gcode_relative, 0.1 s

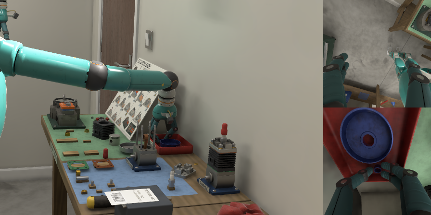R 616 -375 24, 12 21 -97, -93 35 -4, 17, tips 0 -18 145, 12 17 146, -12 16 146. L 308 407 303, 0 0 -100, 0 -100 0, 126, tips 0 75 145, 12 -74 147, -12 -74 147. Base. Camera -516 -1712 544, 63 75 -22, 77 -63 6

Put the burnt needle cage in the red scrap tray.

T1 G91 G1 X-1.3 Y0.5 Z11.2 A-0.1 B0.1 C-0.5 S19.2
